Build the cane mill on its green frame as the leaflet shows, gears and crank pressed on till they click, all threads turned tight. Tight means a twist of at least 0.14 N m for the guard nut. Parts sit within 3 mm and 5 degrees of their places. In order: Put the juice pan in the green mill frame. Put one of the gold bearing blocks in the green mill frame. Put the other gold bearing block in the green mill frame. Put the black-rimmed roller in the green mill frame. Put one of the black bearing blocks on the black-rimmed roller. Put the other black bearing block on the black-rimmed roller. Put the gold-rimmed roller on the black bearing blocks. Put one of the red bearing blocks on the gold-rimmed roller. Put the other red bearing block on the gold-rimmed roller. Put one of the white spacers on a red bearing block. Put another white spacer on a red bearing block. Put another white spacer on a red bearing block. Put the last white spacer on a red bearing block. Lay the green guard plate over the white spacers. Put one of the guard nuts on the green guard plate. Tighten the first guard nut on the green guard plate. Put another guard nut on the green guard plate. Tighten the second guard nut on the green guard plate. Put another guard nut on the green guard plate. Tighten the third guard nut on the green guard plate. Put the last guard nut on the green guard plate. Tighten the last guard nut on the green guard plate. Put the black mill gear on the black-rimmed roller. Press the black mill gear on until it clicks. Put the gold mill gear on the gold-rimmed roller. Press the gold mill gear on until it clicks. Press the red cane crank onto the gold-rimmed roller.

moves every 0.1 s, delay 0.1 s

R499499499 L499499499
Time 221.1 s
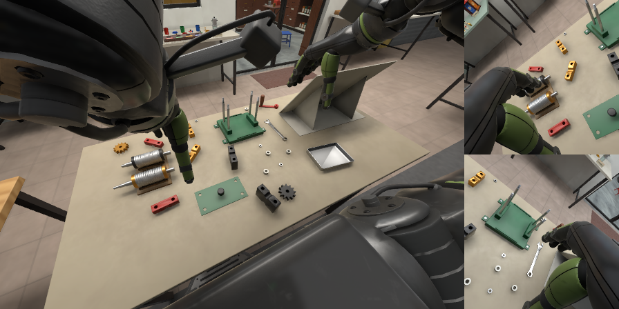C550 R545550336501600500457501590096t515488623i521606624m504606625r487607622l472604602e617530279 L474552291501600500543500410096t515512623i521394624m504394625r487393622l472396602e410502254 E475550

R499497499 L499497499
R499491499e500493500 L499491499e501492501
R499483500e500485501 L499483499e501483501
R499476500e500478500 L499477500e501478500
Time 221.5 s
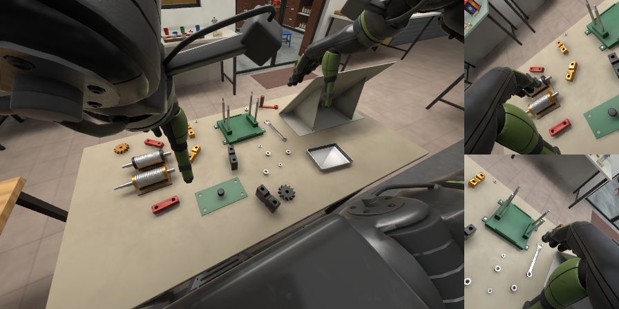C550 R545550336501600499457501590096t515488623i521606624m504606625r487607622l472604602e616531279 L474552291500600500543500410096t515512623i521394624m504394625r487393622l472396602e410503254 E475550

R499472500e499475499 L499473500e501477499
R499475499e500477499 L499476499e501478500
R499478499e500480500 L499478499e501478500
R499479499e500481501 L499479499e501480501
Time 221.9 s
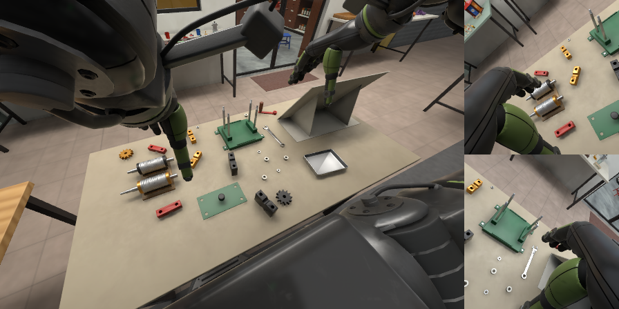C550 R545548336501600499457501590096t515488623i521606624m504606625r487607622l472604602e616529279 L474551291500600500543500410096t515512623i521394624m504394625r487393622l472396602e410503254 E475550

R499478499e500481501 L499479499e501480501
R499479499e500481501 L499480499e501480501
R499480499e501482501 L499481499e501479501
R499484499e502485502 L499484499e501480502
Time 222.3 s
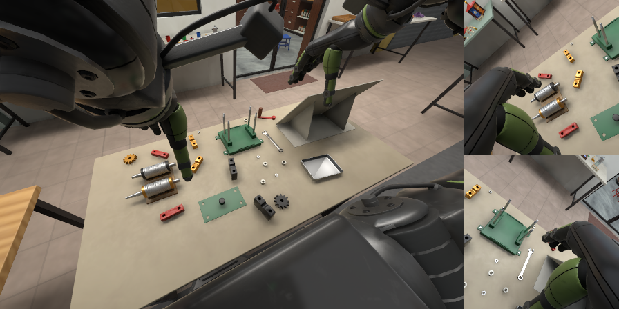C550 R545548336501600499457501590096t515488623i521606624m504606625r487607622l472604602e616529279 L474551291500600500543500410096t515512623i521394624m504394625r487393622l472396602e410503254 E475550

R499490499e501492502 L500491499e501487502
L500497499
hold
hold
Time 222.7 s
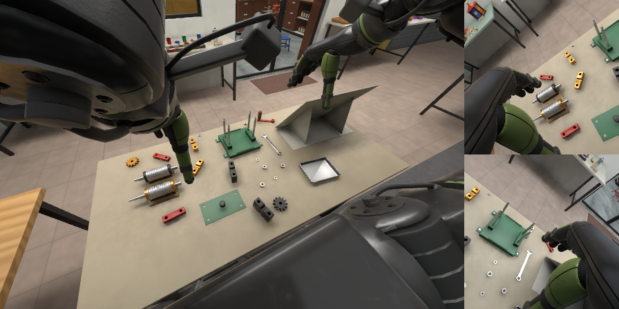C550 R545550336501600499457501590096t515488623i521606624m504606625r487607622l472604602e617530279 L474553291500600500543500410096t515512623i521394624m504394625r487393622l472396602e410502254 E475550

R499498498
hold
E490496
E465487
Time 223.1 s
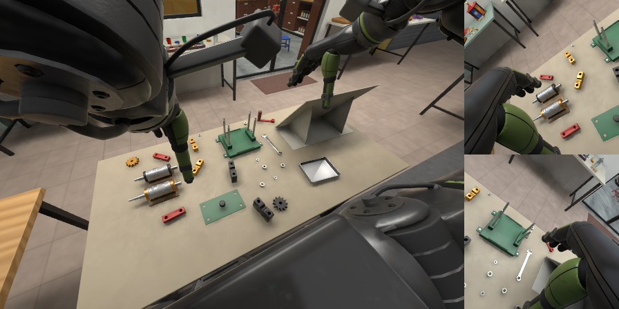C550 R545550336501600499457501590096t515488623i521606624m504606625r487607622l472604602e617530280 L474552291500600500544500410096t515512623i521394624m504394625r487393622l472396602e410502254 E475550

E431474
E402464
E389459
E395461
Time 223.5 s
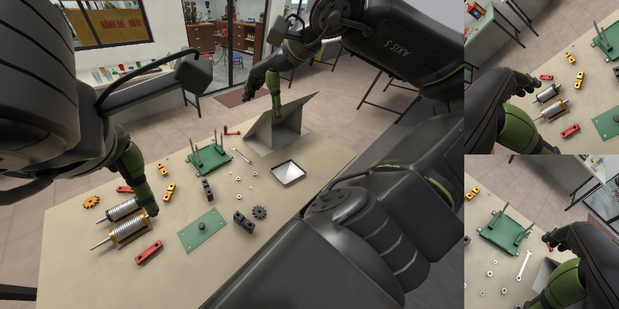C543 R510553344501600500432501574096t515488623i521606624m504606625r487607622l472604602e595532311 L456555280500600500568500427096t515512623i521394624m504394625r487393622l472396602e405505225 E458543

E419470
hold
hold
hold
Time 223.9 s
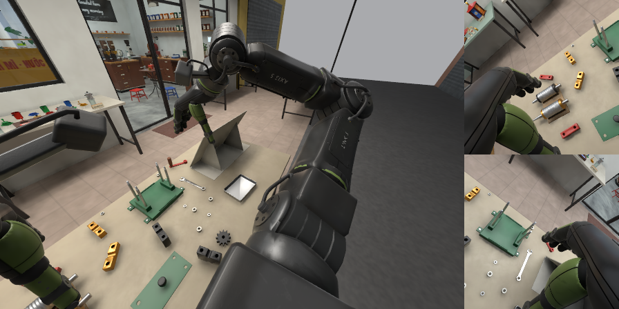C536 R471556340501600500412501547096t515488623i521606624m504606625r487607622l472604602e562536337 L441558262500600500588500453096t515512623i521394624m504394625r487393622l472396602e410508194 E439536

hold
hold
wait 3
B499498501
B497495502
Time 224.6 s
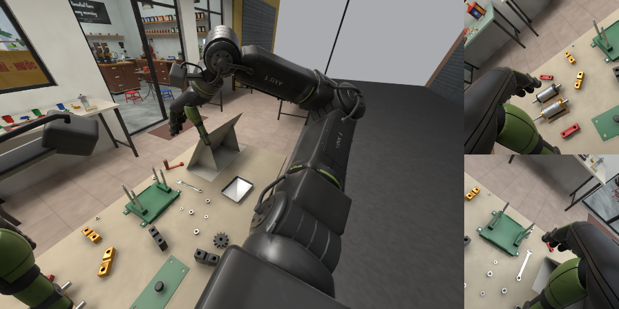C536 R469556340501600500411501546096t515488623i521606624m504606625r487607622l472604602e561536338 L440558262500600500589500454096t515512623i521394624m504394625r487393622l472396602e411508193 E438536

B495491503
B493488505
B491485506
B490483507
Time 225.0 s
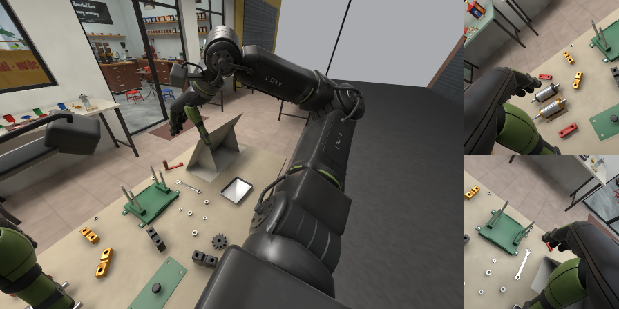C536 R470556340501600500411501546096t515488623i521606624m504606625r487607622l472604602e561536338 L440558262501600500589500454096t515512623i521394624m504394625r487393622l472396602e412508194 E438536

B488480508
B487477510
B485474511
B484471512
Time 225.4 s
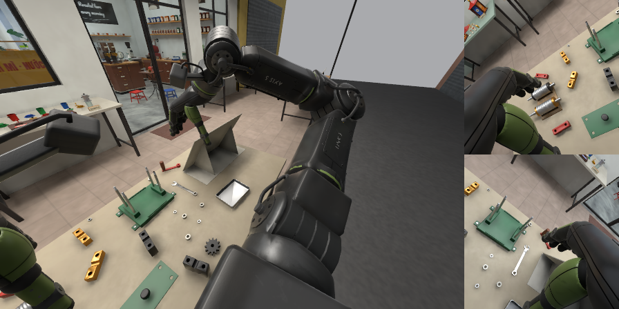C536 R470556340501600500411501546096t515488623i521606624m504606625r487607622l472604602e561536338 L440558262500600500589500454096t515512623i521394624m504394625r487393622l472396602e411508194 E438536

B482468513
B481466513
B479464515
B477461516
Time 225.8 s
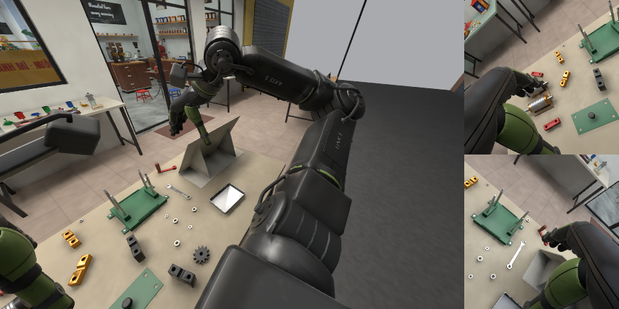C536 R470556340501600500411501546096t515488623i521606624m504606625r487607622l472604602e561536338 L440558262500600500589500454096t515512623i521394624m504394625r487393622l472396602e411508194 E438536

B476459517
B476457517
B474454519
B473451520
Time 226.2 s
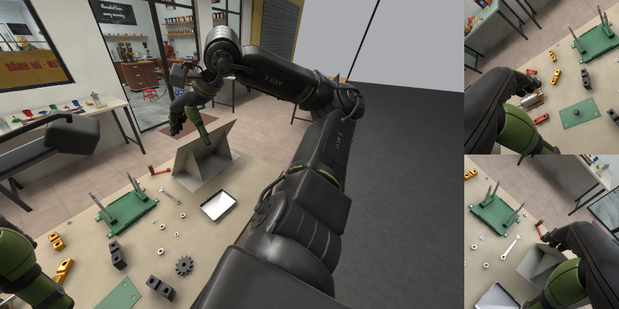C536 R469556340501600500411501546096t515488623i521606624m504606625r487607622l472604602e561536338 L440558262500600500589500454096t515512623i521394624m504394625r487393622l472396602e411508194 E438536

B472450521
B471449521
B470447521
B468444522
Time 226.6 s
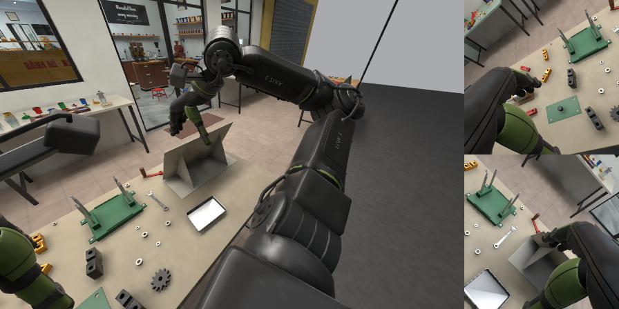C536 R469556340501600500411501546096t515488623i521606624m504606625r487607622l472604602e561536338 L440558262500600500589500454096t515512623i521394624m504394625r487393622l472396602e411508193 E438536

B468443523
B468443523
B467441524
B467441524
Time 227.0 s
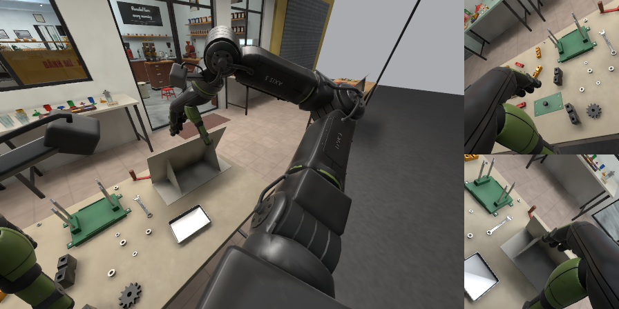C536 R469556340501600500411501546096t515488623i521606624m504606625r487607622l472604602e561536338 L440558262500600500589500454096t515512623i521394624m504394625r487393622l472396602e411508194 E438536

B466439525
B466439525
B466438525
B465438525
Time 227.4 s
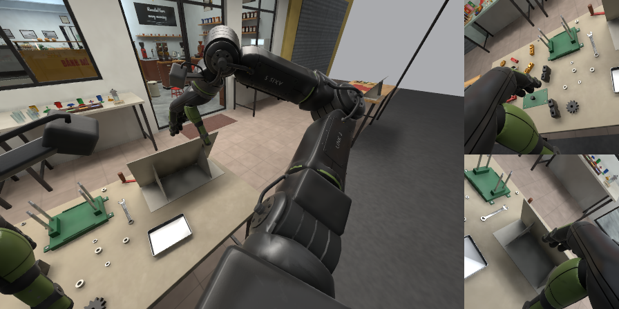C536 R469556340501600500411501546096t515488623i521606624m504606625r487607622l472604602e561536338 L440558262500600500589500454096t515512623i521394624m504394625r487393622l472396602e411508193 E438536

B465437526
B465438525
B465438525
B465438525
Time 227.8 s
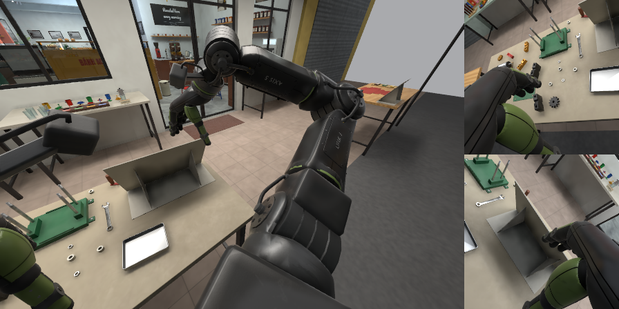C536 R469556340501600500411501546096t515488623i521606624m504606625r487607622l472604602e560536338 L440558262500600500589500454096t515512623i521394624m504394625r487393622l472396602e410508193 E438536

B466438525
B466439525
B466439525
B466440525
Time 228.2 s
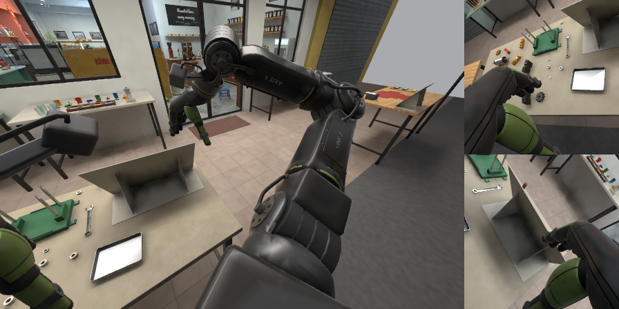C536 R469556340501600500411501546096t515488623i521606624m504606625r487607622l472604602e561536338 L440558262500600500589500454096t515512623i521394624m504394625r487393622l472396602e411508193 E438536

B467441524
B468442523
B468443523
B469445522
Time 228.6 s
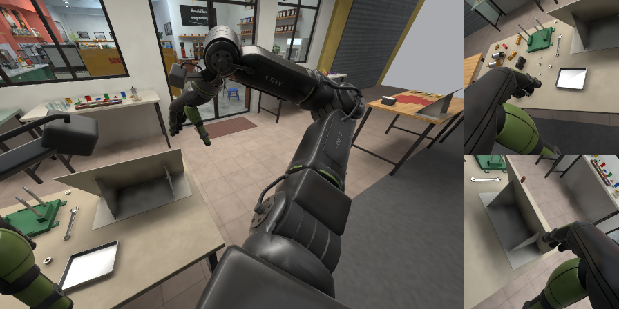C536 R469556340501600500411501546096t515488623i521606624m504606625r487607622l472604602e560536338 L440558262500600500589500454096t515512623i521394624m504394625r487393622l472396602e411508193 E438536

B470447522
B471448521
B472450520
B473452519
